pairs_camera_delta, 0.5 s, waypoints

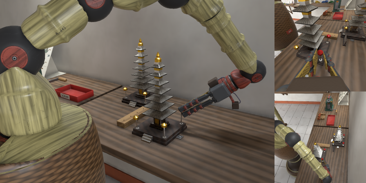R 190 68 996, -76 50 42, 28 -34 90, 20. Base. Camera 514, -5 -93 -35

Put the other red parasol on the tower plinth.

position x=+1 y=+6 z=+2 rotation rx=+0.0 ry=+0.0 rz=+0.0 grip=-20 | base forward=+0 left=+0 turn_left=+0.0
